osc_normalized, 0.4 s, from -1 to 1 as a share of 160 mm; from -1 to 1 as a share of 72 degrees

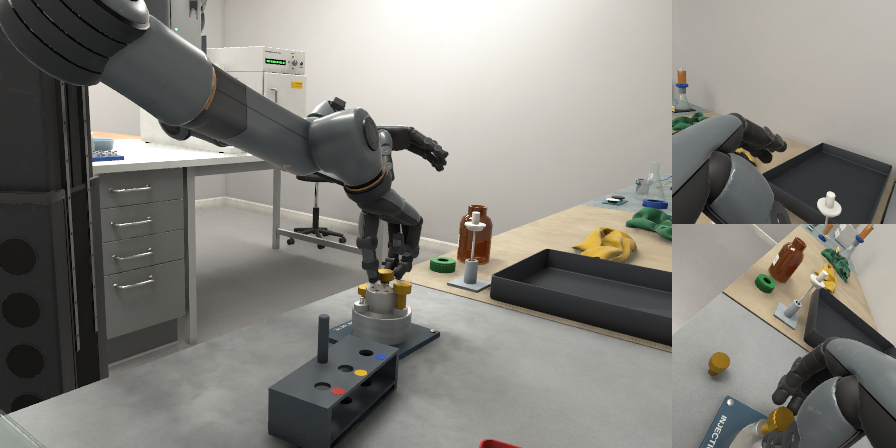R 449 -160 94, 0 -1 -100, 75 66 -1, 26, tips 16 26 124, 25 68 124, 6 68 124, -13 41 62. L 541 151 216, 43 -64 -64, -90 -29 -33, 96, tips 17 13 122, 29 -106 123, 6 -107 125, -18 -107 121. Base. Camera 342 -972 337, 4 98 -21, 100 -3 4

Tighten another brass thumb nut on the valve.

[0.000, -0.023, -0.002, 0.003, -0.002, 0.436, 0.43, 0.001, -0.010, 0.001, 0.000, 0.000, 0.000, 0.000, 0.000, 0.000, 0.002, 0.007, 0.011, 0.000, 0.000, 0.000, 0.000, 0.000, 0.000, -1.00, 0.000, 0.000, 0.000, 0.000, 0.000, 0.000, 0.000, 0.000, 0.000, 0.000, 0.000, 0.000, 0.000, 0.000, 0.000]
